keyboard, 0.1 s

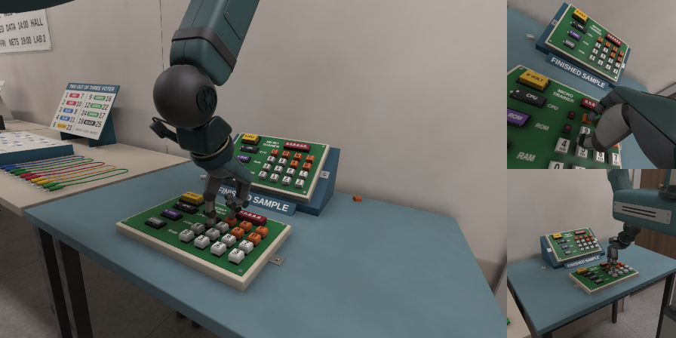R -43 220 419, -15 99 4, 72 8 69, 18, tips 15 22 124, 16 66 123, 6 43 74. Base. Camera 272, 2 29 96, 100 -5 0

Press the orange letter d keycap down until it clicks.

> z5 index -1 3 0
